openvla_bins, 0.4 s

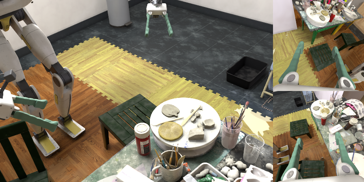R -281 75 860, 72 29 63, 48 43 -76, 124. L 114 -292 1382, 7 96 -26, -99 4 -12, 109. Camera 861, -9 -78 -63

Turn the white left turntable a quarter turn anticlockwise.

128 128 128 128 128 128 255 142 172 76 144 116 116 84
